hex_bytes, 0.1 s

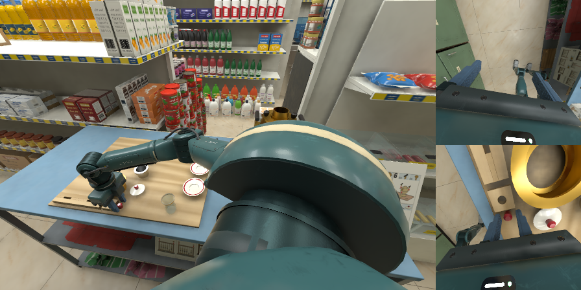R -370 555 350, 0 100 0, 16 0 99, 32. L -545 250 -223, 0 100 0, 45 0 89, 110. Base. Head -63 38. Camera 1383, 0 62 79, 100 0 0

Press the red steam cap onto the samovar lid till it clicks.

800800800800800800EC0800800800800800800000800800800800800
